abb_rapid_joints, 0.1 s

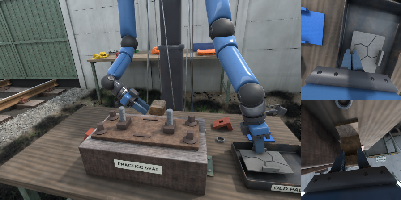R joints 2 -4 73 53 -80 -109, 375 -52 113, -1 79 -62, -100 -1 0, 37. L joints 18 24 37 -18 -59 -94, 491 415 45, -3 27 -96, 100 9 -1, 7. Torso joints 820. Base. Camera 1072 192 486, -87 -27 -40, -27 96 -7
T_ROB_R: MoveAbsJ [2.4,-3.6,72.6,53.1,-79.7,-108.6], vmax, fine, tool0;
T_ROB_R: g_MoveTo 36.7;
T_ROB_L: MoveAbsJ [18.4,24.0,36.8,-18.1,-59.0,-94.0], vmax, fine, tool0;
T_ROB_L: g_MoveTo 7.1;
Set_torso [819.8];
Set_base [0.0,0.0,0.0];

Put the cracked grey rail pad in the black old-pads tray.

T_ROB_L: MoveAbsJ [18.5,29.2,23.7,-19.8,-51.3,-90.9], vmax, fine, tool0;
T_ROB_L: g_MoveTo 0.0;
Set_base [-0.1,0.0,0.0];
